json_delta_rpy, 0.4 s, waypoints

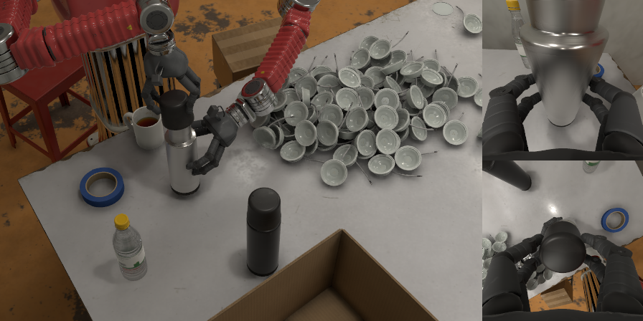R 520 -87 316, 17 0 -98, -60 -79 -11, 56, tips 19 -36 146, 18 36 146, -18 36 146, -18 -36 146. L 526 -79 129, 0 -93 -37, -100 0 0, 65, tips 19 40 146, 18 -41 146, -18 -41 146, -18 40 146. Camera 1494 -514 1402, -54 33 -78, 54 84 -1

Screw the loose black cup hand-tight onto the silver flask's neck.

{"right": {"position": {"x": 5.9, "y": 0.7, "z": -8.4}, "rotation": {"roll": -0.3, "pitch": 8.5, "yaw": -0.1}, "grip": 0.33, "thumb": {"thumb_x": -0.7, "thumb_y": 33.8, "thumb_z": -12.0}, "index": {"index_x": 4.0, "index_y": -48.0, "index_z": -21.0}, "middle": {"middle_x": 4.0, "middle_y": -47.1, "middle_z": -20.0}, "ring": {"ring_x": 4.0, "ring_y": 47.0, "ring_z": -19.0}}, "left": {"position": {"x": 0.0, "y": 0.5, "z": 0.8}, "rotation": {"roll": -0.1, "pitch": 0.0, "yaw": 0.0}, "grip": 0.40, "thumb": {"thumb_x": -0.1, "thumb_y": -35.2, "thumb_z": -10.7}, "index": {"index_x": 0.0, "index_y": 49.4, "index_z": -17.8}, "middle": {"middle_x": 0.0, "middle_y": 49.7, "middle_z": -18.0}, "ring": {"ring_x": 0.0, "ring_y": -49.1, "ring_z": -18.8}}}
